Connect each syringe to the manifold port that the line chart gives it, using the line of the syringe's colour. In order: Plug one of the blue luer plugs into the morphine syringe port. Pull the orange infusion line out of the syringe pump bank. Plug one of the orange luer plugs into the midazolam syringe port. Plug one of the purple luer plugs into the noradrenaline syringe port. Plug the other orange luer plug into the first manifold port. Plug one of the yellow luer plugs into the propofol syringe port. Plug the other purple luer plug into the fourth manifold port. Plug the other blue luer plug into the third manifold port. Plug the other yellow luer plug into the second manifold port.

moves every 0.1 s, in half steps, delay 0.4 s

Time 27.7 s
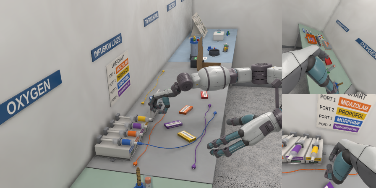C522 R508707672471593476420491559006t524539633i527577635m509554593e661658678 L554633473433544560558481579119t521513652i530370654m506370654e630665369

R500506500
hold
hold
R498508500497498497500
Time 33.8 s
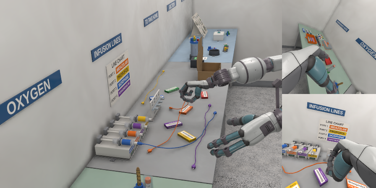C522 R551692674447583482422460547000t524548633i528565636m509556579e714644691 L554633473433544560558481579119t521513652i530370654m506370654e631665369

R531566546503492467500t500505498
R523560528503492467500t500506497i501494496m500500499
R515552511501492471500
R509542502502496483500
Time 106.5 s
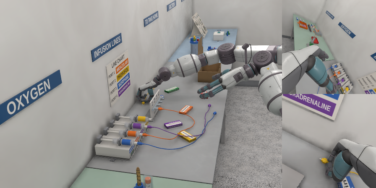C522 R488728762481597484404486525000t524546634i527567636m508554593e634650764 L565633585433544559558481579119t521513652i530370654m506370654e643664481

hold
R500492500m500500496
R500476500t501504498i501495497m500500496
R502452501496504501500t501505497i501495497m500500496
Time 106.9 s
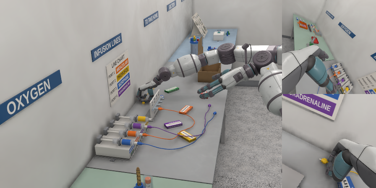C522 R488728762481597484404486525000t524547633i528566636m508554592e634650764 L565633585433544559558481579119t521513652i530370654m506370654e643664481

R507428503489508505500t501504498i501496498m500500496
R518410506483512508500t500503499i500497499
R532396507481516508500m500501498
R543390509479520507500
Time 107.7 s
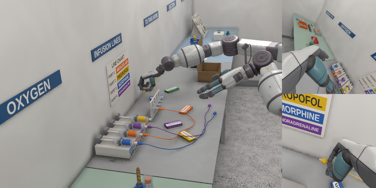C522 R492704763473593475408484537000t524547634i528565636m509555583e642639773 L565633585433544559558481579119t521513652i530370654m506370654e643664481

R558394509482518500500t501506497
R570404508482518500500i501494497m500501497
R580414508484518500500t501507497e578472535
R592424507483518498500
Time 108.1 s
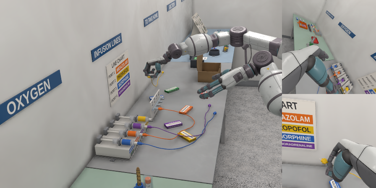C522 R502680765465587466416487553000t524547634i528565636m509555582e657627784 L565633585433544559558481579119t521513652i530370654m506370654e643664481

R602438507485518495500
R611456509487518495500
R615468508487518495500
R618480505484516493500e599518526
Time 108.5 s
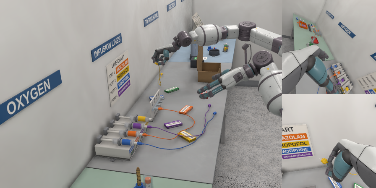C522 R516662766459583461424492564000t524547634i528565636m509556579e673620792 L565633585433544559558481579119t521513652i530370654m506370654e643664481

R620486503486516491500e595520521
R618482493488516491500e586522515
R611476474487516489500e572518510
R591466448487516489500
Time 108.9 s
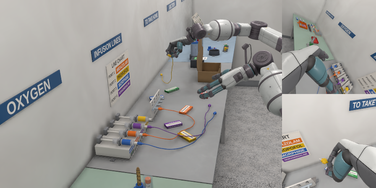C522 R539651768454579459434501575000t524547634i528565636m509556579e694622799 L565633585433544559558481579119t521513652i530370654m506370654e643664481

R562456422487514489500
R528452401487514489500
R496452392489516486500
R477454390489516486500
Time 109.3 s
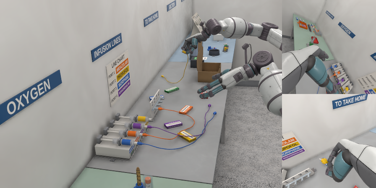C522 R567645765452576457447513584000t524547634i528565636m509556579e714627803 L565633585433544559558481579119t521513652i530370654m506370654e643664481

R468454388489514486500
R466454389489514488500
R466456391489514488500
R465466391487514489500
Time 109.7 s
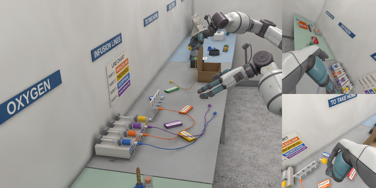C522 R572634744451576456459524588000t524547634i528565636m509556579e708621802 L565633585433544559558481580119t521513652i530370654m506370654e643664481

R462478388487516489500e402438439
R458500389489516488500e403446434
R455520393489514488500e405466434
R455546404489514486500e412484438
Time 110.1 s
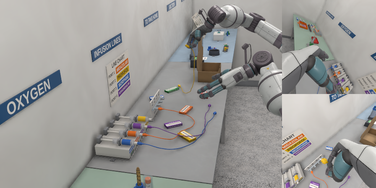C522 R565625720452576455472535589000t524547634i528565636m509556579e685607794 L565633585433544559558481580119t521513652i530370654m506370654e643664481

R456568418489514486500e419498443
R459582429489514488500e427514451
R461592439489512488500e434522456
R462598443489512486500
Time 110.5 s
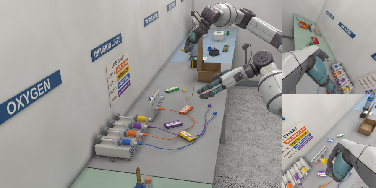C522 R556627696454576454486545588000t524547634i528565636m509556579e664596780 L565633585433544559558481580119t521513652i530370654m506370654e643664481

R461600445487514487500
R461600445486512485500
R463600447488512484500e442544454
R463598447488512484500e446544453
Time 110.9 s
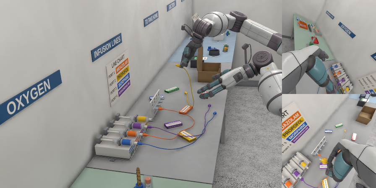C522 R547645681457577453500553585000t524547634i528565636m509556579e647598768 L565633585433544559558481580119t521513652i530370654m506370654e642664481

R463598447488510484500e447548451
R463600447488510484500e449552448
R461600447486512485500
R459598448486510485500
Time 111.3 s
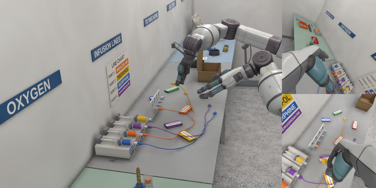C522 R538667668461577449515559579000t524547634i528565636m509556579e633608759 L565633585433544559558481580119t521513652i530370654m506370654e642664481

R457600448486510485500
R452588460489508486500
R443568483491506490500
R443542501494504493500
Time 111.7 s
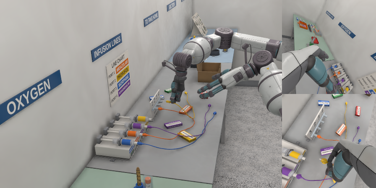C522 R531686658466577445528564572000t524547634i528565636m509556579e622619747 L565633585433544559558481580119t521513652i530370654m506370654e642664481

R451522509
R468508512499502502500
hold
R499498502t501506497i501495497
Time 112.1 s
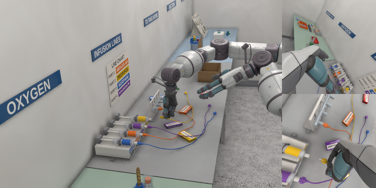C522 R521706649472575441539566565000t524547634i528565636m509556579e613633734 L565633585433544559558481580119t521513652i530370654m506370654e642665481

Rt500504498i500497498
R498500500t500503498m500499502
Rm500499503
R498500500500498500500m500499504
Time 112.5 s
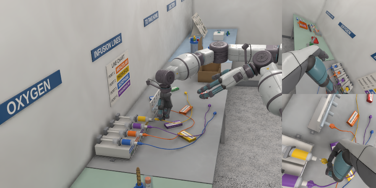C522 R513709651472575440541566563000t524547634i528565636m509556579e611637729 L565633585433544559558481580119t521513652i530370654m506370654e643664481

R499500502499490496500
R497500503499484494500
R495502503499484494500
R494502501499488496500
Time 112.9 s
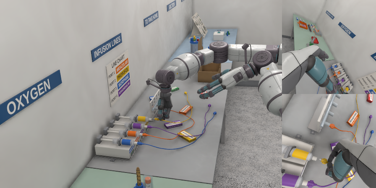C522 R513709651471575440540566563000t524547634i528565636m509555581e611636729 L565633585433544559558481579119t521513652i530370654m506370654e643664481

R495500503
R495498503
hold
R500500500
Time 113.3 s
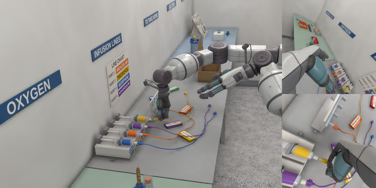C522 R513709651480575437537566566000t524547634i528565636m509555583e610637727 L565633585433544559558481580119t521513652i530370654m506370654e643664481

hold
hold
R498500500499500494500
R496500501498500490500
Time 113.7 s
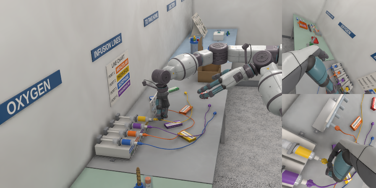C522 R512709652482575436536565567000t524547634i528565636m509555583e610638726 L565633585433544559558481579119t521513652i530370654m506370654e643664481

R492500500
R490500500
R489498505
R489498505
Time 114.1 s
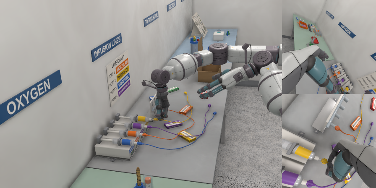C522 R512709652484575436537565566000t524547634i528565636m509555583e609638725 L565633585433544559558481580119t521513652i530370654m506370654e643664481

R491500504t502504498i501496498
Rt502505498i501495498m500500499
Ri501495497m500501497
Rt502506498i501494497
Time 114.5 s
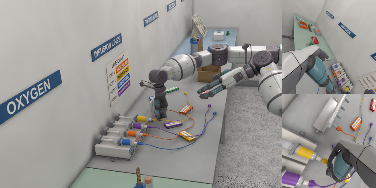C522 R510709652485575435538565566000t523547633i528566636m509555583e608639722 L565633585433544559558481580119t521513652i530370654m506370654e643665481

Rt502507497m500501497
R491502504501500504500
R485504508502498508500t503506497
R481504508496498511500i501493496
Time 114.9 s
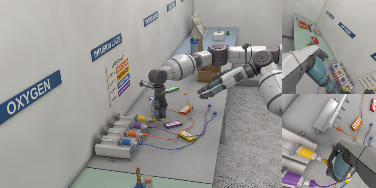C522 R510709652485575435538565566000t522547633i528566636m509555582e608639721 L566633585433544559558481579119t521513652i530370654m506370654e643664481

R480504511491500512500e510504526
R480504513484500512500e512508532
R477504516480500511500
R476504514476500510500
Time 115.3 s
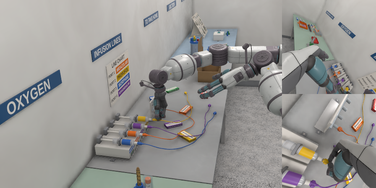C522 R509709652484575436536565567000t521548633i527566637m509556579e608639722 L566633585433544559558481579119t521513652i530370654m506370654e643664481

R475504514473500508500
R480504511477500507500
R478504511481500506500
R482504510489500505500
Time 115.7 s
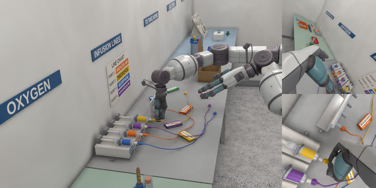C522 R507710653477565427530576558000t521547634i527568637m509556579e611641729 L566633585433544559558482579119t521513652i530370654m506370654e643664481

R488504509
R495502505498500500500
R502502501
R504502501
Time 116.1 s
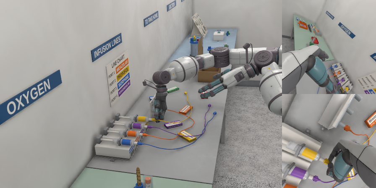C522 R507709652476553419526584547000t521547634i527568637m509556579e614647736 L566633585433544559558482579119t521513652i530370654m506370654e643664481

R506500501
hold
R504500501
hold
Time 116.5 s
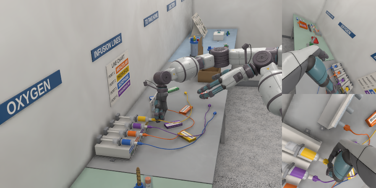C522 R508710652475551418526585545000t522546634i527566636m509556579e615647738 L565633585433544559558481579119t521513652i530370654m506370654e643664481

hold
hold
Rt501502498i500500498m500500502
Rt501493500i499511499m500499504
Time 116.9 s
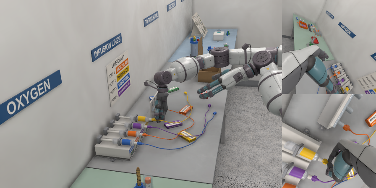C522 R508710652475551418526586545000t524546634i528565636m509556579e616648739 L565633585433544559558481579119t521513652i530370654m506370654e643664481

Rt500487500i498518499m500499512
Rt500486501m500499507
Rt500492499m500500508
Rt500497499m500500505
Ri500501500m500500504
hold
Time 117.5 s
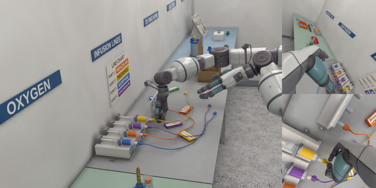C522 R509710652475551418526586545003t524541634i527574635m509555584e616648739 L565633585433544559558481579119t521513652i530370654m506370654e643664481

hold
R500498502
R508492508
R517484519
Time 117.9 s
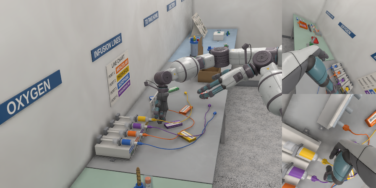C522 R509710652475551418526586545016t524533633i526583635m509555593e616648739 L565633585433544559558481579119t521513652i530370654m506370654e643664481

R528474531
R539464536
R557446526
R572430510
R580420498e537454553
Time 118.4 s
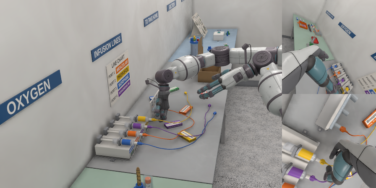C522 R511707655475551418526586545016t524533633i526583635m509555593e617647742 L565633585433544559558481579119t521513652i530370654m506370654e643664481

R580420492e538454549
R580420490e531458538
R579422488e533460535
R577418488
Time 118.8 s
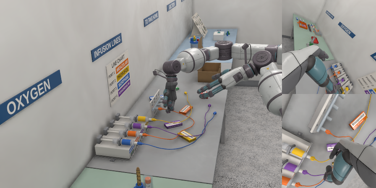C522 R524695660474551418526586545016t524533633i526583635m509555593e625641755 L565633585433544559558481579119t521513652i530370654m506370654e643664481

R579420488
R579418488
R579420488
R579420488e530460522 Le498502500
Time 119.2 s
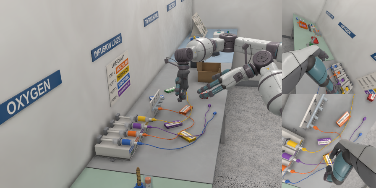C522 R539679658474551418525586545016t524533633i526583635m509555593e633631764 L565633585433544559558481579119t521513652i530370654m506370654e643664481

R577418488e529456518
R579418488e528458516
R579418488e525462513
R580420490e525466513
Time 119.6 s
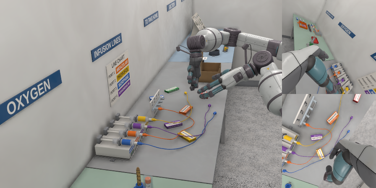C522 R557662656474551418525586545016t524533633i526583635m509555593e640624770 L565633585433544559558481579119t521513652i530370654m506370654e643664481

R577418488e525460509
R577418488e524460507
R579418488e524460505
R579418488498498499500e526458504
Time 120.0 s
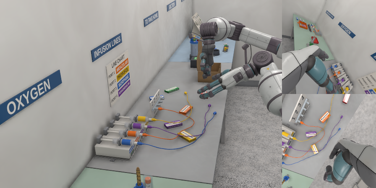C522 R576642653474551418525585545016t524533633i526583635m509555593e647614774 L565633585433544559558481579119t521513652i530370654m506370654e643664481

R577420488e523458501
R568428490e518464498
R557440491e516468496
R543456492
